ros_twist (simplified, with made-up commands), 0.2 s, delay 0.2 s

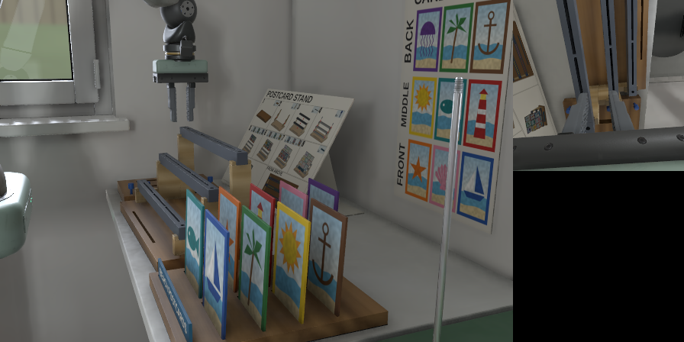R 461 110 226, 0 0 -100, -100 -3 0, 26. Base. Camera 226 -974 348, 35 91 -22, 93 -35 0

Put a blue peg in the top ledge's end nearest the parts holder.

twist: {linear: {x: 0.147, y: 0.160, z: -0.083}, angular: {x: -0.02, y: -0.02, z: -0.04}}
gripper: {position: 0.026}
cmd_vel: {linear: {x: 0.000, y: 0.000}, angular: {z: 0.00}}
